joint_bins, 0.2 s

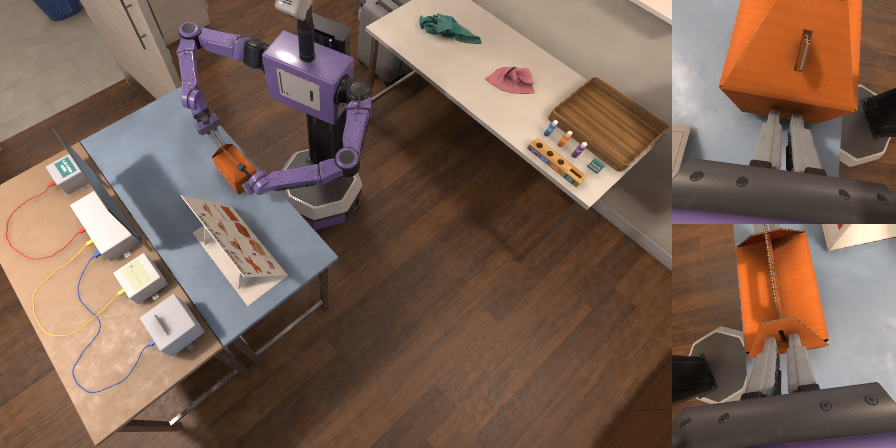R joints 115 84 62 127 93 64 -51, 440 -216 129, 22 56 -80, 93 -37 0, 13. L joints 81 24 89 79 94 77 -88, 511 -32 53, -22 -56 -80, -93 37 0, 12. Torso joints 691. Base. Camera 1169 717 1574, -39 -20 -90, -48 88 1

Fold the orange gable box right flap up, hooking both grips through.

121 123 133 127 127 124 133 36 128 128 128 128 128 128 128 33 128 128 128 128
